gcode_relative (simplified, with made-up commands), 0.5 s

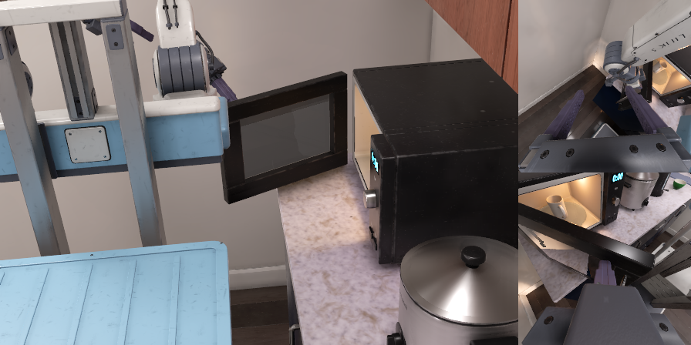R 534 -293 259, -54 -55 -63, -71 70 -1, 0. L 628 -59 424, 31 -67 -67, -66 -66 36, 80. Camera -1044 -291 975, 87 -2 -50, -7 -100 -7

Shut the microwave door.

T1 G91 G1 X-89.0 Y-73.1 Z-0.7 A-1.2 B0.7 C-0.2 S0.0
T2 G91 G1 X0.0 Y0.1 Z0.0
